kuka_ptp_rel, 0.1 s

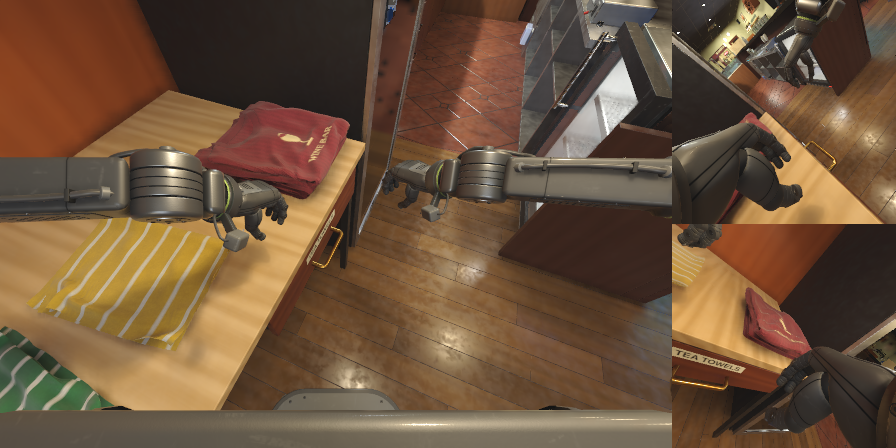R joints 97 55 -116 118 42 -31 56, 514 -124 883, 16 14 -98, 78 58 21, 28, tips 13 19 105, 18 60 106, 3 60 106, -11 60 102, -24 62 92. L joints 99 59 -105 140 57 -58 57, 404 114 930, 0 0 -100, -83 56 0, 29, tips 12 -18 104, 17 -60 105, 3 -60 105, -11 -61 102, -23 -62 92. Torso joints 669. Base. Head 0 54. Camera 126 0 1329, 58 0 -81, 0 -100 0

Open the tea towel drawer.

R: PTP_REL {A1 -1.92, A2 -0.78, A3 -0.09, A4 -1.56, A5 -1.56, A6 3.59, A7 -1.30}
R: GRIP(27.6)
L: GRIP(29.2)
